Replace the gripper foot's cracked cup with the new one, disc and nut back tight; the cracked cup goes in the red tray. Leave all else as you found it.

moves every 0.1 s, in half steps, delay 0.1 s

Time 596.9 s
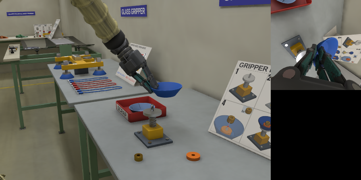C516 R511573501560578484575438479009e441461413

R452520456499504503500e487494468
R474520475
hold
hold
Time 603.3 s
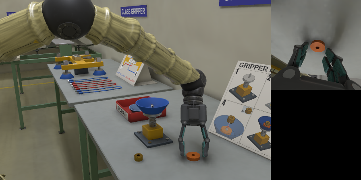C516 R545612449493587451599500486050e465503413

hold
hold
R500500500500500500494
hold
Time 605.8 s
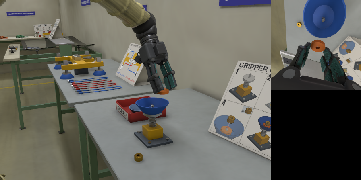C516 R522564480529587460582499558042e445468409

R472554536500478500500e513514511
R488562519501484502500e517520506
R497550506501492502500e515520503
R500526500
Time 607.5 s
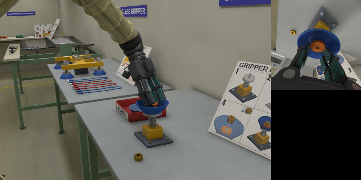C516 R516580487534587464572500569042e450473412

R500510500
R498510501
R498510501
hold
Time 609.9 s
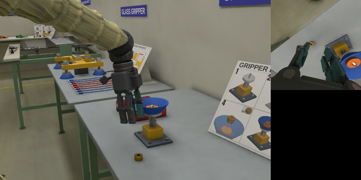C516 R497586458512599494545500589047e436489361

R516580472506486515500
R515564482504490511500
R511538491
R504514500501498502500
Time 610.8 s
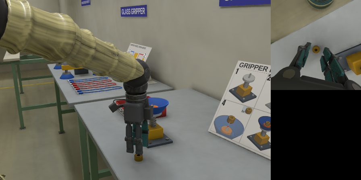C516 R501606451500600500534500594042e440501358

R501516502
R501530502
R501536502e511518503
R501534502e510518501
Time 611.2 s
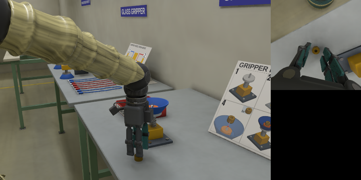C516 R501610451500600500534500594042e442504359

R500526500
R500514500
R498506501
hold
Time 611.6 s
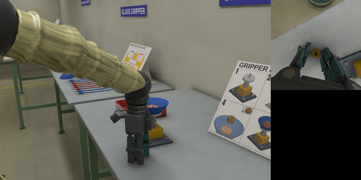C516 R501615451500600500534500594042e443505359

hold
R500500500500500500479
hold
hold
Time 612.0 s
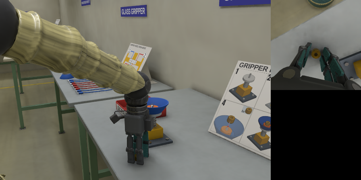C516 R501615451500600500534500594025e443505359

hold
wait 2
R504476500500498500500
R512448500500494500500
R522420501500488500500e486476496
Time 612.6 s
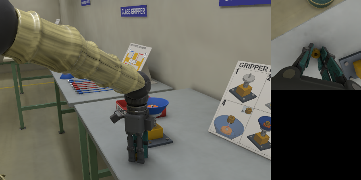C516 R502612451500600500533500594025e442503359

R530408508500482500500e490474503
R536404519500476500500e499474514
R536404530499474498500e505470525
R534410540499474498500e511470535
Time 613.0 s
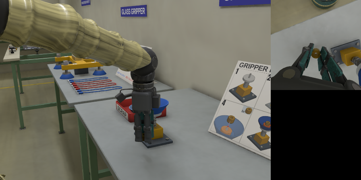C516 R509592453500600501519500598025e441497361

R533412550500474500500e516470544
R531418558500472500500e521472553
R530426568500472500500e525476560
R524438578499474498500e527478567
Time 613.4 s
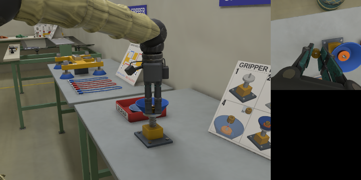C516 R516574464500600500499500600025e445491372

R517450587499476498500e529482571
R505474585500478500500
R491498577500482500500
R481520555502486499500
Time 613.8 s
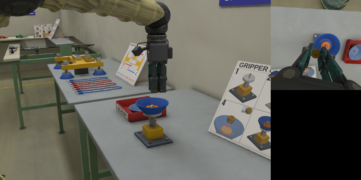C516 R519565480500600500483500599025e450489383

R477528532502490499500
R484520512
hold
R500500500
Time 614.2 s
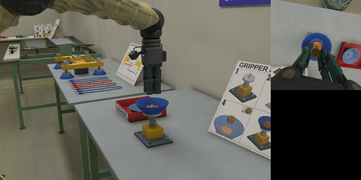C516 R515570488500600500476500597025e452489388

hold
R498502501
R499520503
R500540504e511520503
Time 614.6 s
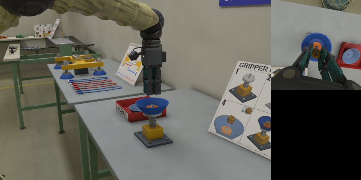C516 R515572488500600500476500597025e452490388

R500548504e513524502
R499544503e510520501
R498532501
R498518501500506500500
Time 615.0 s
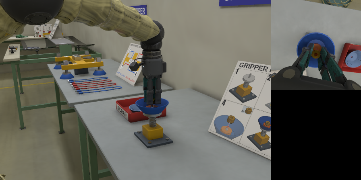C516 R515581489500600500476500597025e454494389

R501508502500544500500
R500504500500584500500e494476513
R500502500500604500500
R500502500500606500500e491468517
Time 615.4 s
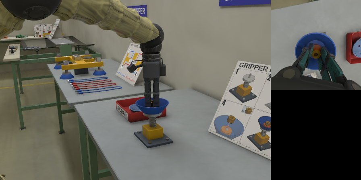C516 R515582489500600501527499596025e453489391

R500502500500606500500
R500502500501608502500e491466524
R501502502499610503500
R501502502498610501500e487462530
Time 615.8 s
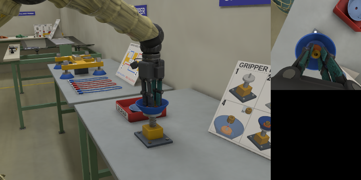C516 R515582489500600501588500548025e451482396

R501502502498612501500
R501502502500612500500e483458535
R501502502500612500500
R501502502500612500500e481456543
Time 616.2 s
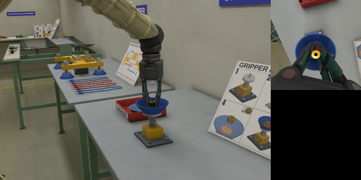C516 R515582489500600501594500467025e447473403

R501502502500612500500
R501502502501612502500
R499502503501612502500e477458557
R499502503498612501500
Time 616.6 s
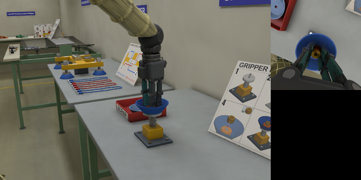C516 R515582489500600501538501408025e442463414

R499502503498612501500e476462567
R499502503501612502500
R499502503501610502500
R499502503498610501500e474468579
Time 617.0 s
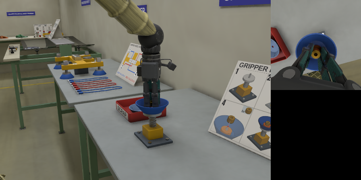C516 R515582489500600501457501410025e437455428

R500502504498612501500
R500502504500610500500
R500502504500578500500
R500502504500534500500
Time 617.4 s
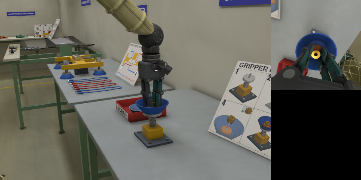C516 R515582489500600500407500463025e431450444

hold
hold
R500500500500500500500
hold
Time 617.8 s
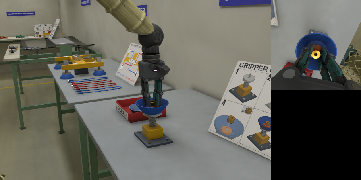C516 R515582489500600500406500466025e431450445

hold
hold
R499502503500452500515
R500502504500404500510
R500502500500388500500e531526418
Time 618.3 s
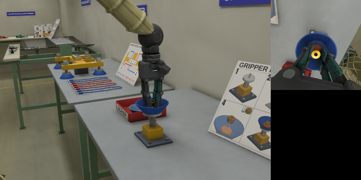C516 R515582489500600500416500445038e433451438

R499500498499388498500
R498500501499388498500e531534420
R499498503500388500500
R502500499500388500500
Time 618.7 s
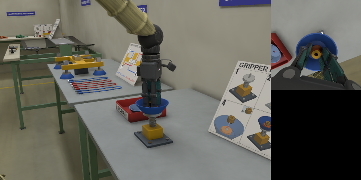C516 R514582489500600500485500401035e440458422

R501500497500388500500e527544434
R498500501500390500500
R498500501500390500500
R500500500500388500500e523546448
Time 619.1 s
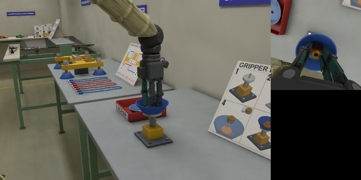C516 R515582489500600500563500423035e445467409

R500502500500388500500
R500502500502388499500e520546454
R498500501501388497500
R498500501499388498500e517544465
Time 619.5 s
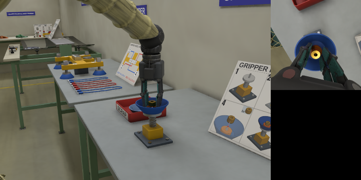C516 R515583489500600500600500496035e449477399

R498498501499390498500
R502500499500392500500e515544470
R500500500500392500500
R500502500500394500500e512538477
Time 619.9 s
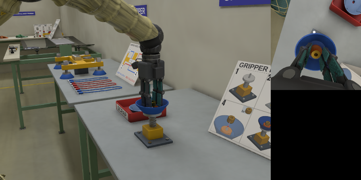C516 R515582489500600500571500570035e452486393

R498500501499394498500
R500500500499394498500e511534482
R498500501500394500500
R500502500500394500500e511536482
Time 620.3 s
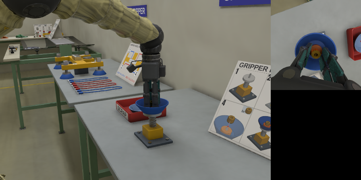C516 R515582489500600500499500600035e454493389

R500500500500394500486
R498500501500448500500
R499498503500534500500e498492504
R500500500500590500500
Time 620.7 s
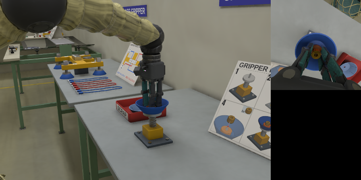C516 R515583489500600500451500587025e455496388

R500500500500606500500e492470514
R500500500500608500500
R500500500500608500500e489468518
R500500500500606500500
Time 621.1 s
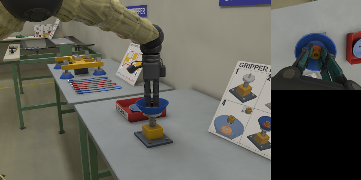C516 R515583489500600500527499596025e453489391

R500500500501606502500e490466522
R500500500501608502500
R500500500500610500500e487462526
R500500500498610501500
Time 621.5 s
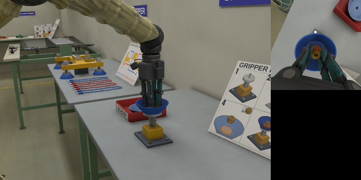C516 R515583489500600501583499556025e451483395

R500500500499612503500e487460533
R500500500498612501500
R500500500498612501500e482456540
R498500501500612500500
